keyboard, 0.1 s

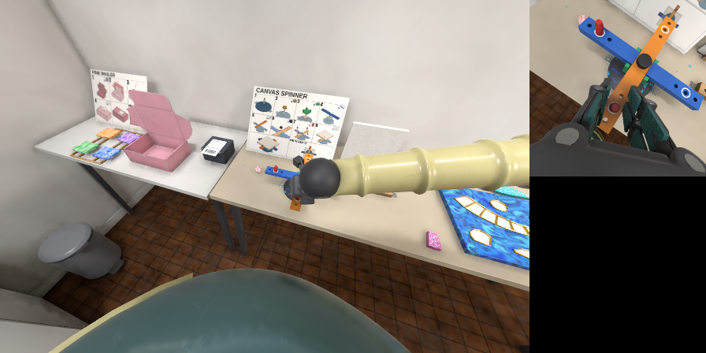R 113 470 386, -1 84 54, 100 0 2, 29. Base. Camera 576, 0 72 69, 100 0 0

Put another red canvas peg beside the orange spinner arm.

> r9
